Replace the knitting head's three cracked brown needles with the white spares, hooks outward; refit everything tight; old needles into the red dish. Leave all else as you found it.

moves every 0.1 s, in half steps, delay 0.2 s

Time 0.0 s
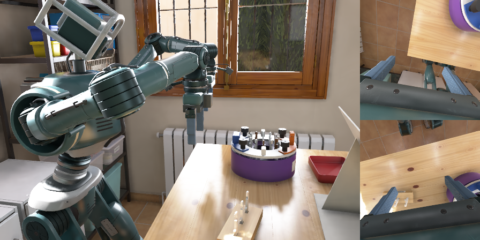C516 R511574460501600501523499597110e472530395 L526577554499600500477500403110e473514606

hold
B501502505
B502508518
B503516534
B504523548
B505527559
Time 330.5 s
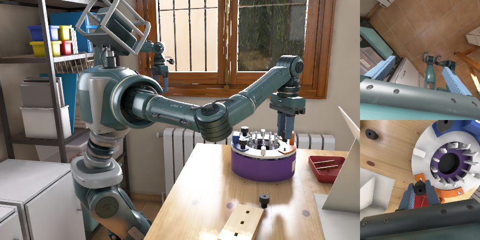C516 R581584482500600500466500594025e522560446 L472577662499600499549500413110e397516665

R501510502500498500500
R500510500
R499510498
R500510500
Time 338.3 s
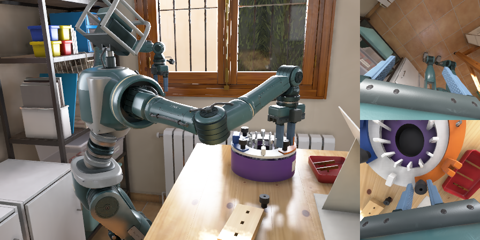C516 R581591482500600500582500557032e521562445 L472577662499600499549500413110e397516665

R500500500501390502500
R500500500501392502500
R500500500501408502488
R500500500500484500500
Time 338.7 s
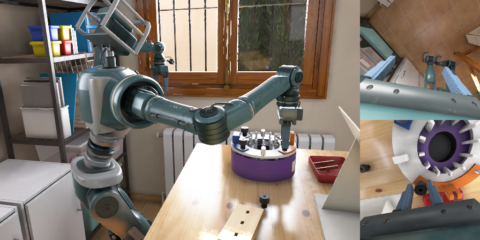C516 R581591482500600500513500599032e521562445 L472577662499600499549500413110e397516665

R500500500500564500500
R500500500499602498500
R499500498499610498500
R499500498499608498492
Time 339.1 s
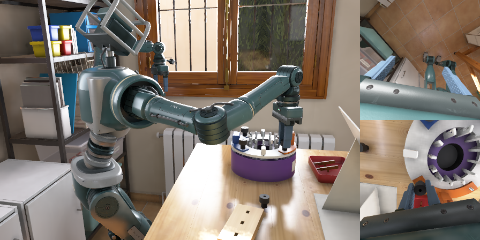C516 R581591482500600501498499600026e521562445 L472577662499600499549500413110e397516665

R501500497497608499500
R500500496497610499500
R500500496497610499500e498494497
R498500497497608499500
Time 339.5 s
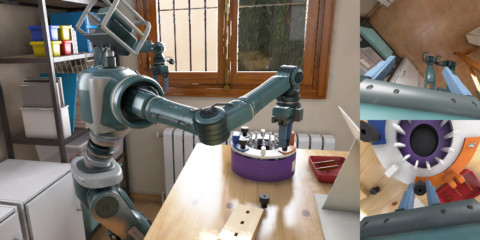C516 R582591483500600501572499569026e521562445 L472577663499600499549500413110e397516665

R497500495494608499500
R497500495496610500500
R497500495497610499500
R495500496497608499500
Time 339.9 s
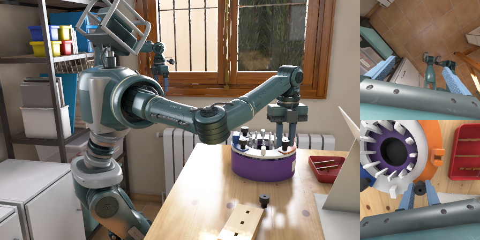C516 R582591483500600501600500494026e521562445 L472577663499600499549500413110e397516665

R495500496496608500500
R494500494496610500500
R492500495496610500500
R493500497496608500500
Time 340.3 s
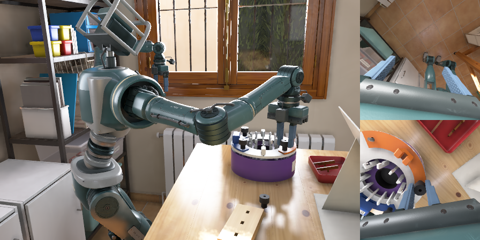C516 R582591483500600501563501422026e521562446 L472577662499600499549500413110e397516665

R493500497496608500500
R492500498496608500500
R492500498496608500500
R493500500497608502500
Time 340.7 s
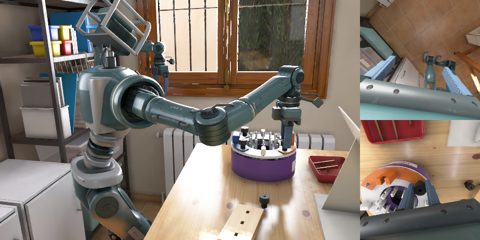C516 R582591482500600501495501400026e521563446 L472577662499600499549500413110e397516665

R493500500497608502500
R493500500497608502500
R494500502497608502500
R494500502497608502500e500498500
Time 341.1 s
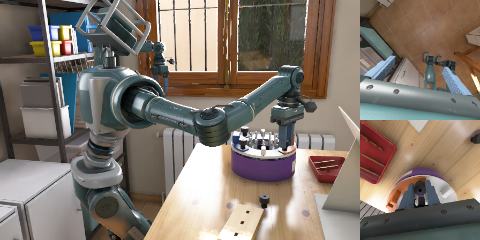C516 R582591482501600501417501444026e521563445 L472577662499600500549500413110e397516665

R496500500498608501500
R497500502498608501500
R497500502497600499500
R497500502498562501500
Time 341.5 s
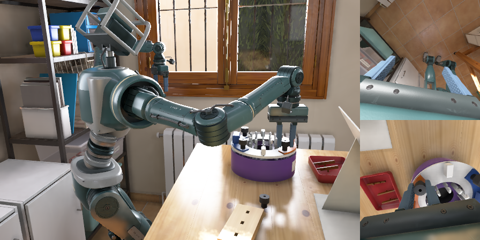C516 R582591482500600501401500513026e521563445 L472577662499600500549500413110e397516665

R498500501498522501500
hold
hold
R498500501500454500510
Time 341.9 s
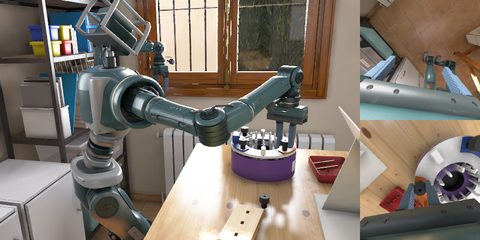C516 R582591482500600501425500566026e521563445 L472577662499600499549500413110e397516665

R498500501501408502507
R498500501501392502500
R500500500501390502500
R500500500500390500500
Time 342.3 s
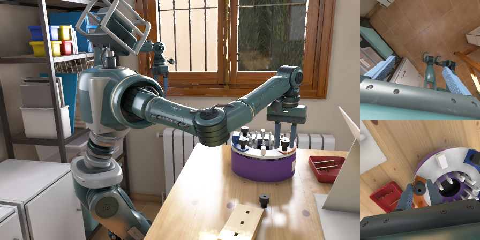C516 R581591482500600501407500537033e521563445 L472577662499600499549500413110e397516665

R500500500500392500500
R500500500501392502500
R502500499501392502500
R502500499501392502500
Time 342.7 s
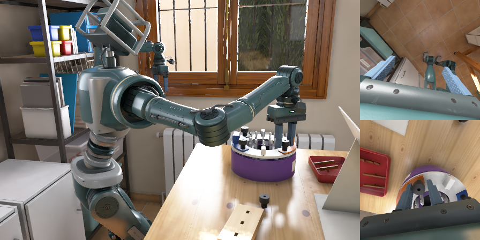C516 R581592482500600500410500456033e521563445 L472577662499600499549500413110e397516665

R500500500501392502500
R500500500501392502500
R500500500501392502500
R500500500503392501500
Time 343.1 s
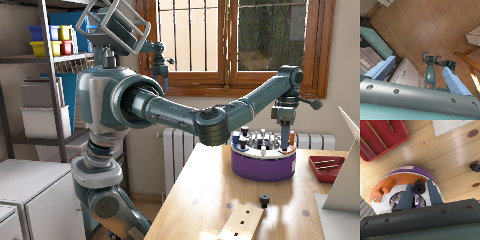C516 R581591482500600500471500404033e521563446 L472577662499600499549500413110e397516665

R500500500503392501500
R500500500501392502500
R500500500501390502500
R500500500501390502500e498492497
